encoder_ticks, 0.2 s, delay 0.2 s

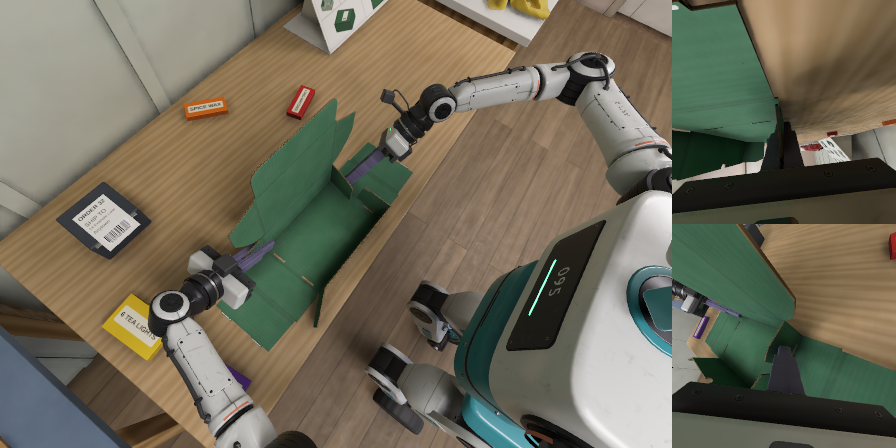R joints 77 55 -90 103 99 -38 28, 527 -111 51, 30 64 -70, 28 -77 -58, 0. L joints 61 34 -63 51 124 -75 90, 581 137 23, 1 -85 -53, 100 1 0, 2. Torso joints 286. Base. Camera 354 276 743, 17 -36 -92, -79 -60 9
2919,2677,1019,3217,3174,1616,2362,0,2742,2440,1330,2627,3464,1194,3077,2,286,0,0,2048

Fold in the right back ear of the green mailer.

2950,2565,992,3147,3150,1628,2421,0,2742,2447,1329,2643,3460,1207,3087,0,284,0,0,2048
